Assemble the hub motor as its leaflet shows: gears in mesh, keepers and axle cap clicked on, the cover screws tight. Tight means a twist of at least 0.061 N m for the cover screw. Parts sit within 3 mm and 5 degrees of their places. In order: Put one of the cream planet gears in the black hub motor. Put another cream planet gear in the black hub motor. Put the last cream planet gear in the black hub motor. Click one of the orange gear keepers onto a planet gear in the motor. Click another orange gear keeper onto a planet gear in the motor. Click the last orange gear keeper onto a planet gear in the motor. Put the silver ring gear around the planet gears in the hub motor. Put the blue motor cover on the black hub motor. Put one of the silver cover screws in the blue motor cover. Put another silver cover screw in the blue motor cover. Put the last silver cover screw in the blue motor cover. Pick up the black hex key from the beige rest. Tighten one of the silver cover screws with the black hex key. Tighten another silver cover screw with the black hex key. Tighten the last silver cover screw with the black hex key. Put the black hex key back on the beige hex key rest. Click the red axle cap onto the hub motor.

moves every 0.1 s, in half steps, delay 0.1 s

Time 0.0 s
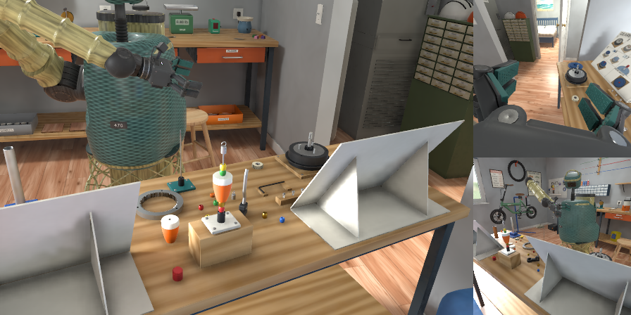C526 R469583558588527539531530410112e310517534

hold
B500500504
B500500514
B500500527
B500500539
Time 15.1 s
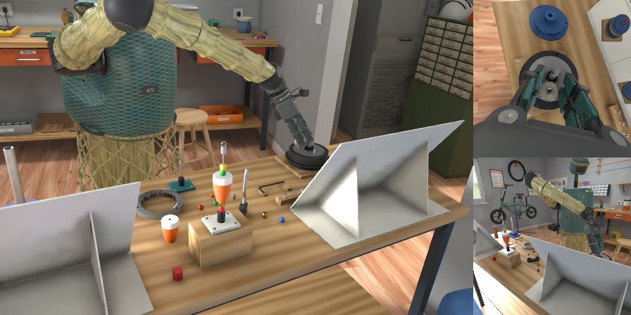C526 R559627556555584497494500400037e437526500

R500516500
R500514500
R500512502
hold
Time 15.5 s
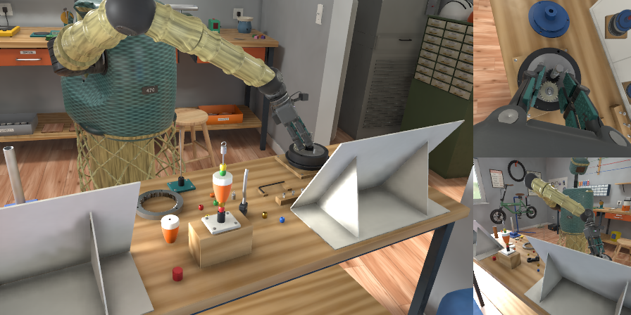C526 R559630556555584496494500400037e438527500

R500502500
R500502500502498500500
hold
R500500500500500500500
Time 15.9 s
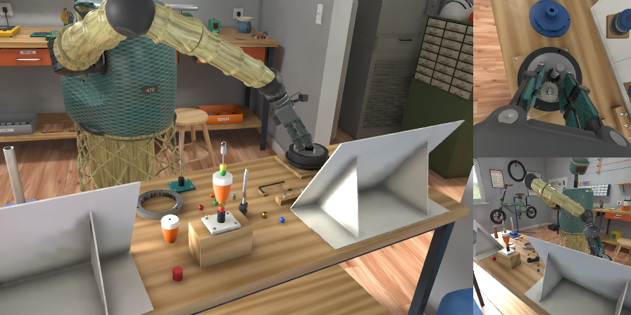C526 R559631556555583498495500400037e437528499

R500500500500500500514
R500500500500500500508
hold
hold
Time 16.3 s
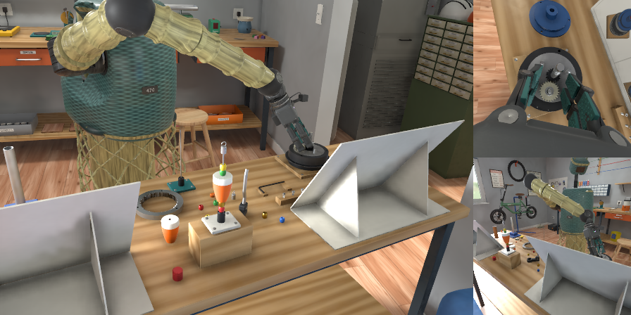C526 R559631556555583498495500400046e437528499

hold
hold
R500484500
R500468502
R498448502
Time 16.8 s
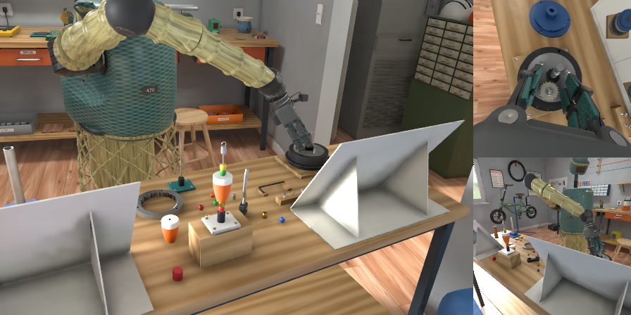C526 R559631556555583497495500400045e437528499

R498434500
R498424496
R491424493500502500500
R474436480500508500500
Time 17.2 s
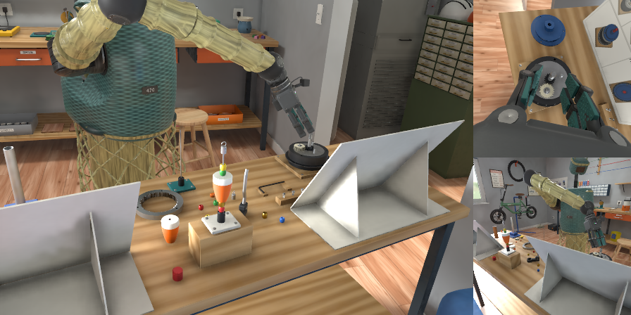C526 R558616556555583497495500400045e433520500

R455456462500512502504
R433480443500516502500
R420494428500520500500
R412500425500520500500
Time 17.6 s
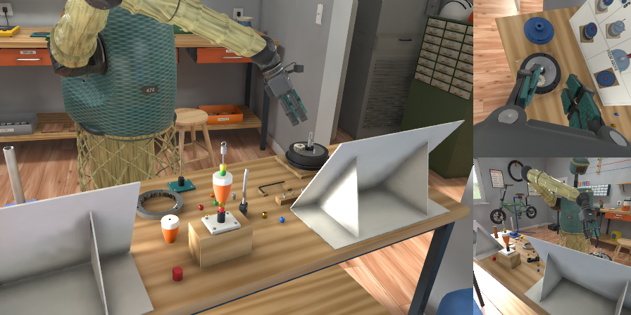C526 R551606550555584494488500401049e421512497

R412500425500522500500
R411502423500522502500e413490467
R411500423500522502500e411494469
R409500423498522502500e410494473
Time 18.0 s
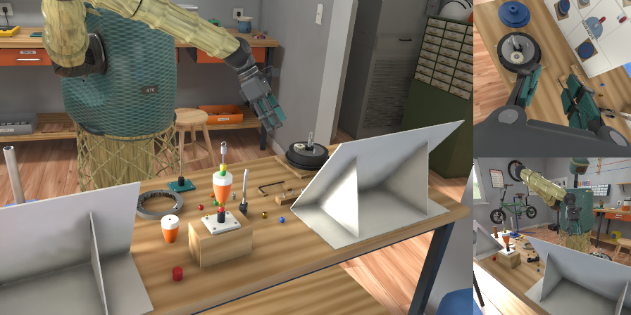C526 R531606534553583485472501404049e401509490

R410500425498522502500
R409502423500522502500
R409502423500522502504
R411502423500522502500
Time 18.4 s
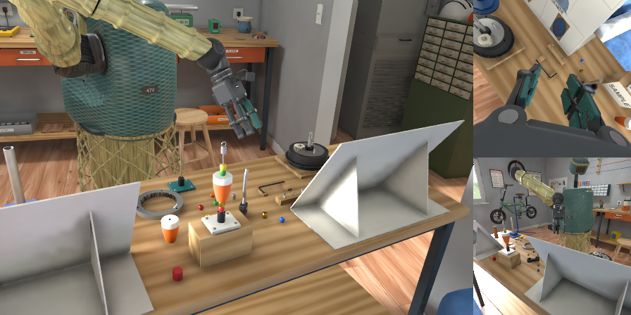C526 R508606515549583476455500411049e380508484

R411500423500524502500
R410500425500524502500
R409500423498522500503
R411500423498522500500
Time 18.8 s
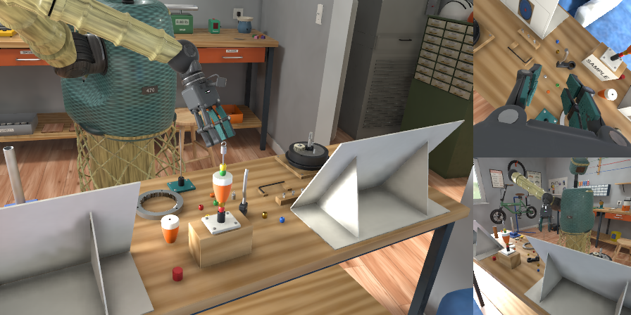C526 R491606501545584469442501418049e358510482

R411500423500522502500e404524498
R409500423500522502500e404528500
R409500423498524502500e406526506
R409500423498524502500
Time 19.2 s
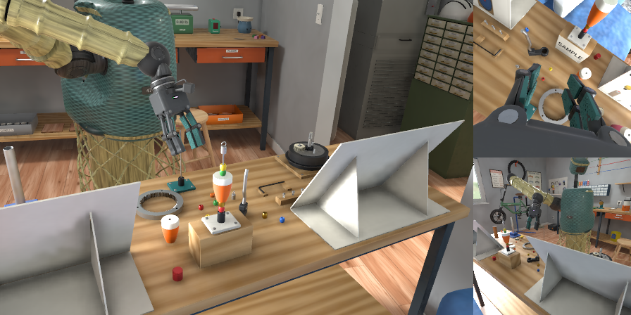C526 R471606484540584462430501429052e336515482

R411502423500522502506
R411498423500522502500
R409500423500524502500
R409502423498524502497
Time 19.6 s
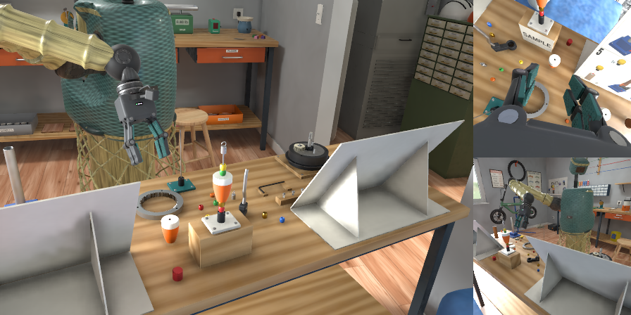C526 R448606466532584456418501443058e315522485

R414506427498522502500
R429520440498518500500
R444538452498514500500e460544503
R463554467500510502500e480538496
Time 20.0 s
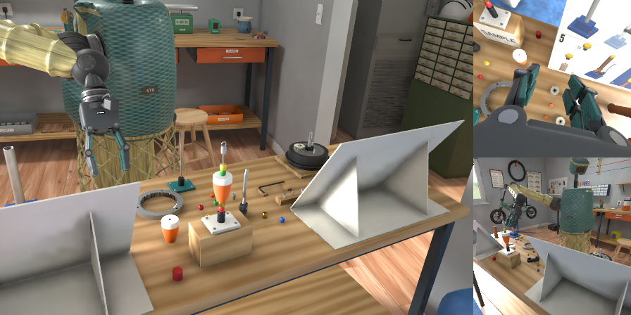C526 R429608451525584451410501456055e299531489

R478564480500506502500
R491570491
R496570498498502500504
R500566502
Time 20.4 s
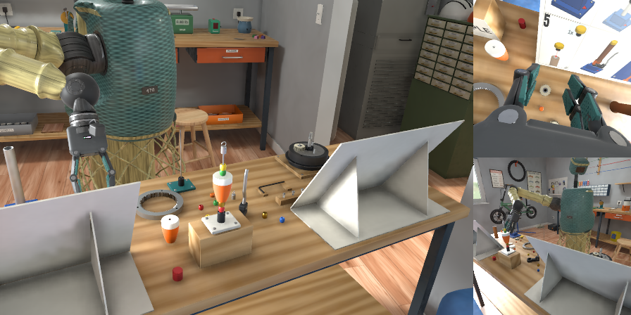C526 R423620446522584450408500461055e297538487

R502558502500500500500
R502542500500500500497
R500526500
R500512502
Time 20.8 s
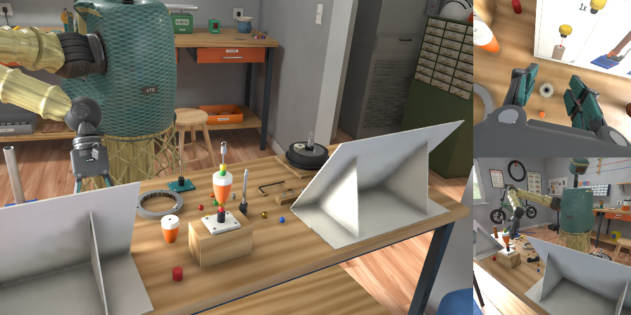C526 R423634446521584450408500462058e300541484

hold
hold
hold
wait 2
R502508500500502500497
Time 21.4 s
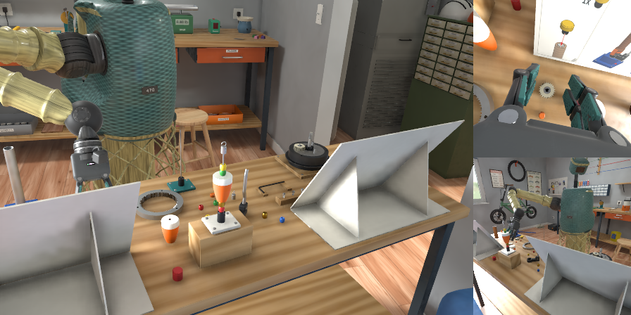C526 R423636446521584450408500462056e300542484

R502518500500506500492
R502528500500508500500
R502530500500506500500
R500528500500504500500
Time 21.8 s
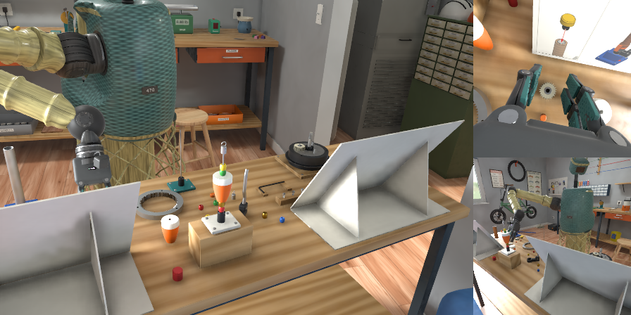C526 R423639446520584449407500464048e303542482

R500524500
R500516500
R500508502
R500502502
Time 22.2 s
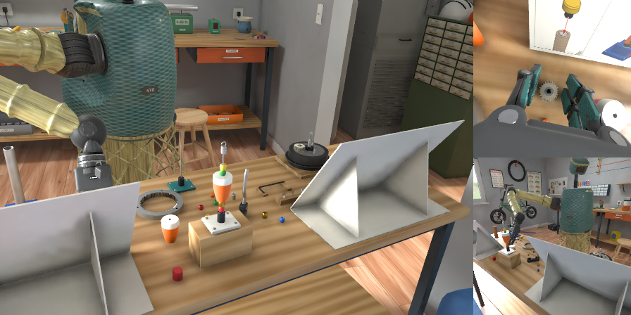C526 R423645445518584449406500467048e305544481

hold
hold
R502500500500500500460
R502500500500500500460
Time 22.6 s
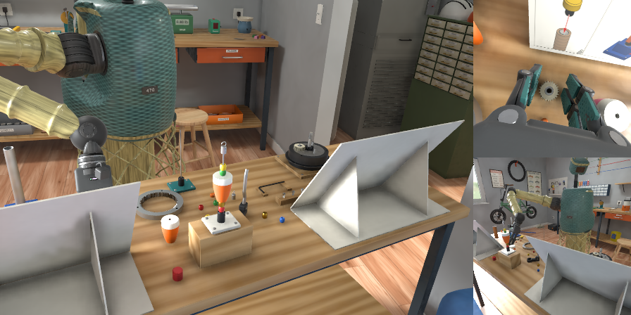C526 R423646446518584449406500467048e305544481

R500498502500500500460
R500498502500500500490
R500500500500500500490
R502500500500500502490
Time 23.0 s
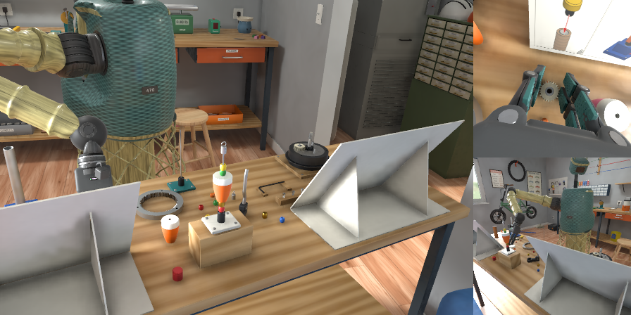C526 R423646446518584449406500467037e305544481

hold
R500498502500500500500
hold
hold
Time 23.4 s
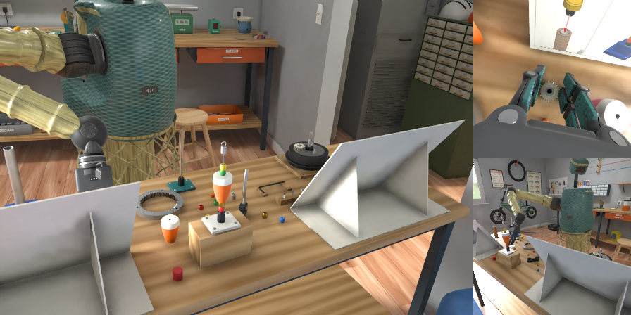C526 R423646446518584449406500467037e306544481

R502500500
hold
hold
hold
R500482502
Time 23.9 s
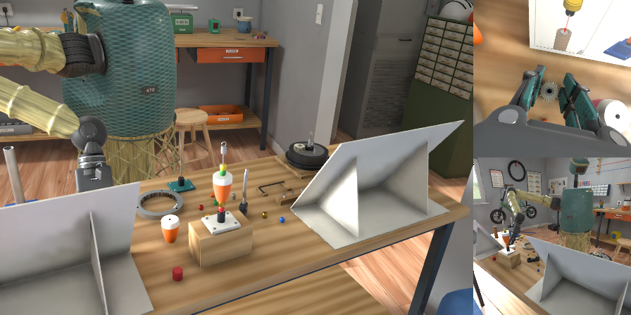C526 R423646446518584449406500467037e306544481

R500462502
R500440502
R500422500
R500414500
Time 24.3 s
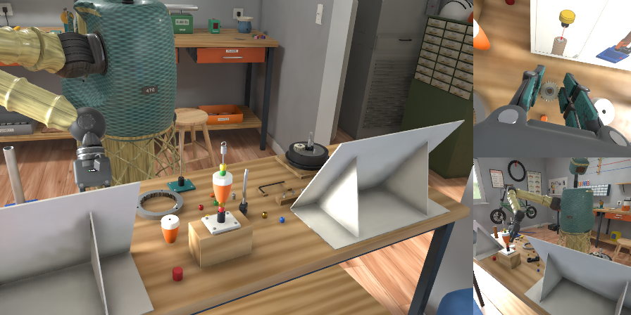C526 R423638446518584449406500467037e303541483

R502414502e481478518
R511416509500498500500
R521422516500492500500
R543438535500484502500
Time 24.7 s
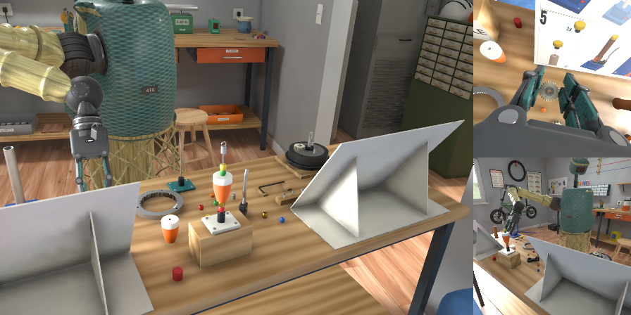C526 R424619446519584449406501466037e299536487

R564456551500476502500
R581478564500470500500
R586494571500466498500
R589500577500464498500
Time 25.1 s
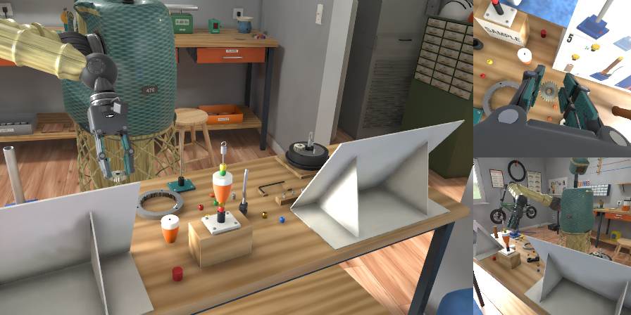C526 R437609456526584453413499451037e307527486

R593502579500464500500e573478480
R595500579502464500500
R595502577502464498500
R593500577502462498500
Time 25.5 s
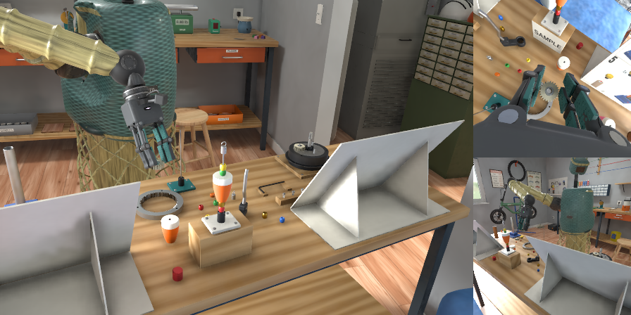C526 R455609471536584460427499432037e323521482

R591500577500462498500
R593500577500464498500
R593502577502464500500
R591500577502464500500e588494495
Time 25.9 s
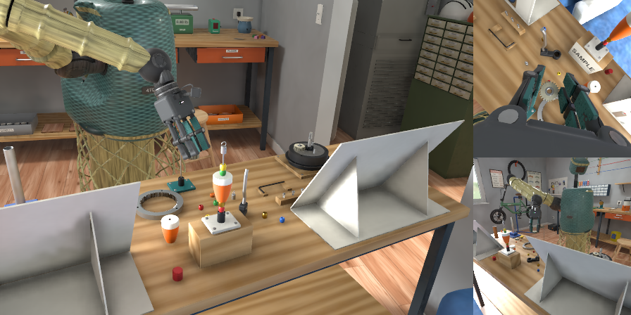C526 R478609489547584473451499413037e343516480

R591500577500464498500e586500495
R590500575500464498500
R593500577502464498500
R593500577502464498500
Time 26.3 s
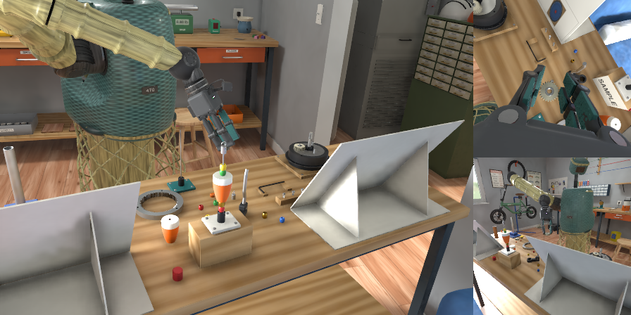C526 R498609505552584487476499403037e363514480

R591500577500464498500
R591498577500464498500
R591500577502464498500e591532503
R590500575502464498500e591542503
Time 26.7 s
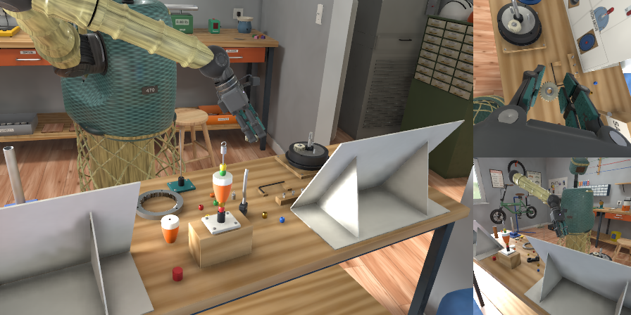C526 R519609522554584501503500400037e384515481

R590502573500464498500e591546505
R590500575500464498500
R591500577500464498500
R590500575500466500500
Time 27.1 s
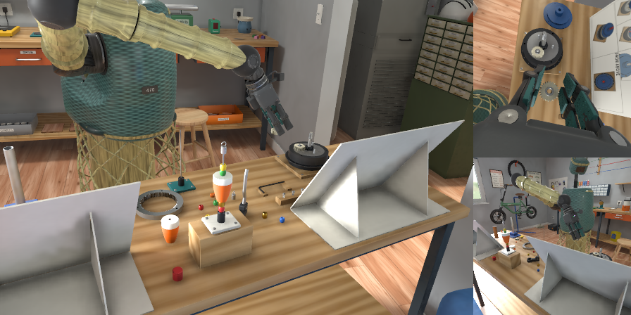C526 R539609538551584516530500405037e405524482

R590502575502466498500
R586502573502466498500
R580506566500470498500
R565522555500476498500
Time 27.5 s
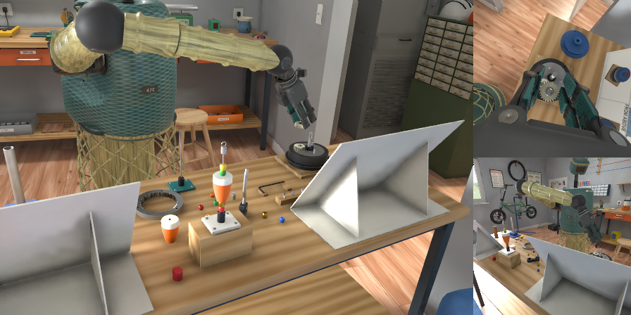C526 R559609555545584530555501416037e426538487

R545540540500482498500
R526552522500490498500
R511554509500496500500
R504542502500498500500
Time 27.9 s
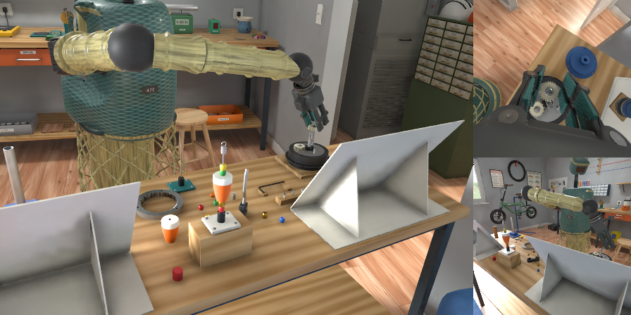C526 R570617564541584536566500425037e439549493

R500526502
R498510500
hold
R500500500
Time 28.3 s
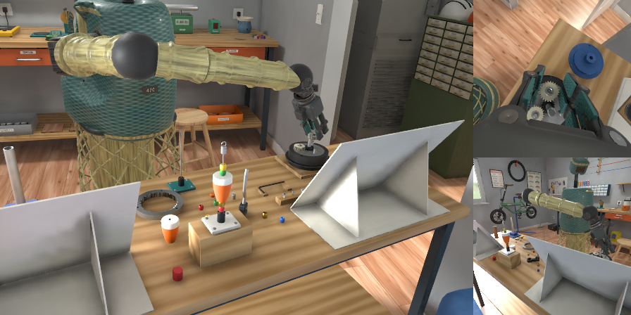C526 R570624564540584536567500426037e441553493

hold
R500502500
R500506500500498500500
R500512498500496498500
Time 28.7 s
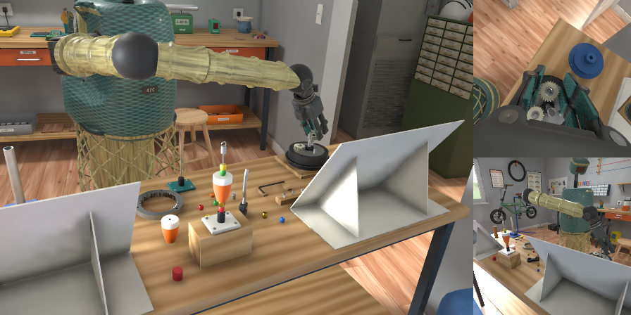C526 R570624564540584536567500426037e441553493

R500514500
R500514500500498500500
R500512500
R500512500
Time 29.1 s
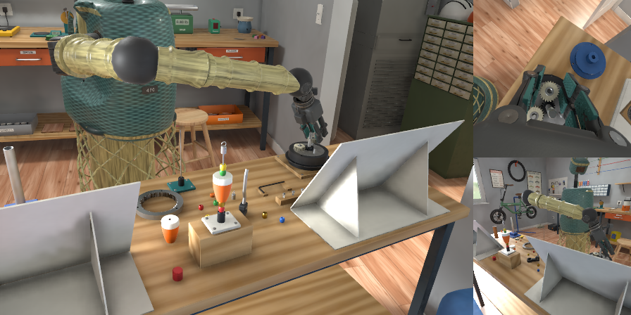C526 R570627564540584537569500427037e441556492

R498514500
R500514500
R500512502
R500508502
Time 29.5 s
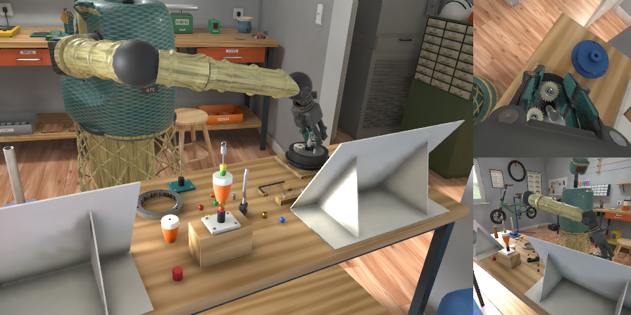C526 R570630564540584537569500427037e441557492

R498504500
R498502500
hold
hold
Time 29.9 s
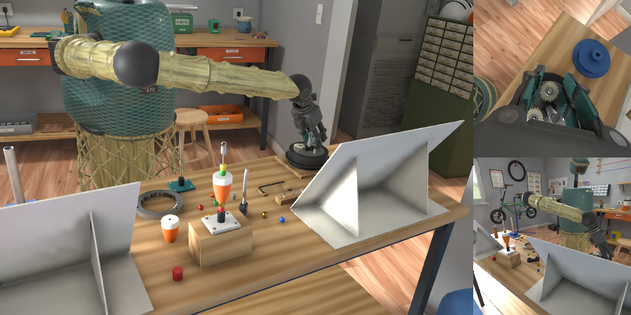C526 R570631564540584537569500427037e441558492

R500500502500500500515
R500500502500500500508
hold
hold
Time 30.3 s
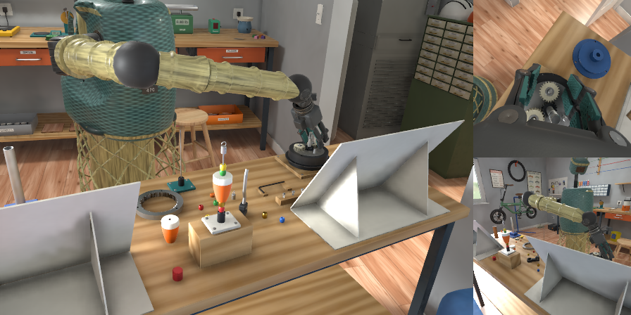C526 R570631564540584537569500427052e441558492

hold
hold
R500484500
R498464500
R498446500
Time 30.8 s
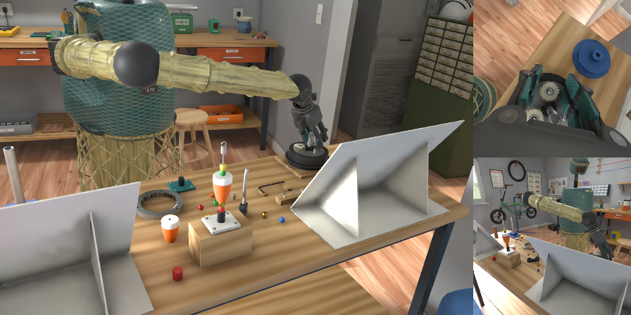C526 R570631564540584537569500427045e441557492

R500432500
R500420500
R500414500e493454507
R498410498e489448507
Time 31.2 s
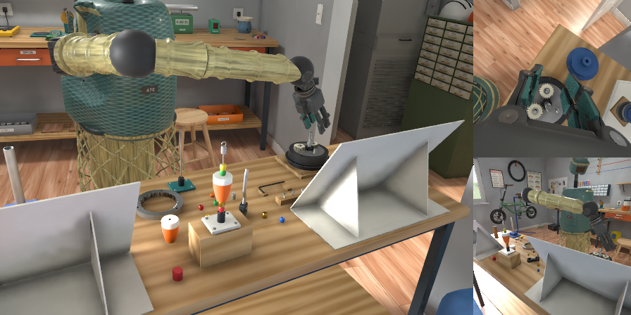C526 R570618564540584537569500427045e439550492

R490414495500504502500e482452501
R473422484500510500500e465452491
R453436470500516500504e442444479
R428460456502524500500e419440468
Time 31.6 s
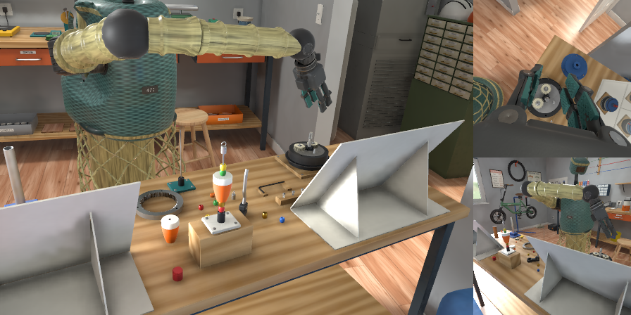C526 R569599563541584536567500426045e434539492

R411482443502532500500
R401496438500534500500
R396500436500534502500
R397500438500536502500
